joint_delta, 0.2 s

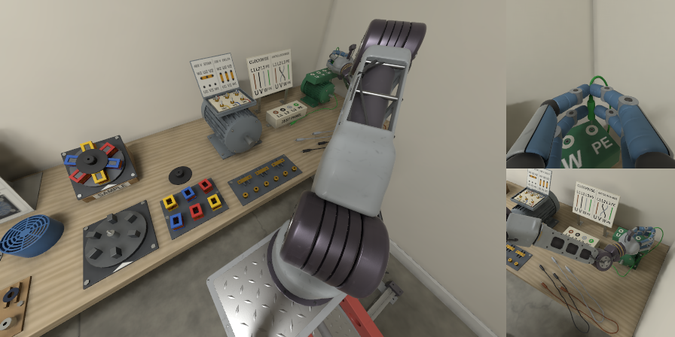R joints 59 63 63 -43 -46 124, 893 -743 215, 87 -49 3, -49 -87 -1, 0, tips 18 -7 147, 18 5 147, -18 12 146, -18 -11 146. Torso joints 359. Base. Camera 293 148 525, 53 -35 -78, -55 -84 0

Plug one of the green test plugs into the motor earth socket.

R501506500499499498500t500507497i500489495m500492497r500508497 B500500500
